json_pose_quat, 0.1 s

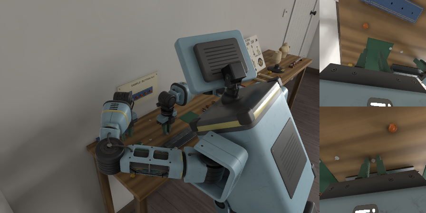R 477 -23 817, 0 0 -100, -9 -100 0, 20. L 538 214 901, -1 0 -100, -10 -100 0, 30. Base. Camera -144 779 1623, 54 -65 -53, -77 -64 -1
{"right": {"position": [0.477, -0.023, 0.817], "rotation": [0.001, 0.999, -0.047, 0.001], "gripper": 0.020}, "left": {"position": [0.538, 0.214, 0.901], "rotation": [0.001, 0.999, -0.050, -0.004], "gripper": 0.030}, "base": [0.000, 0.000, 0.000]}

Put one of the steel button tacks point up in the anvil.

{"right": {"position": [0.477, -0.023, 0.811]}}
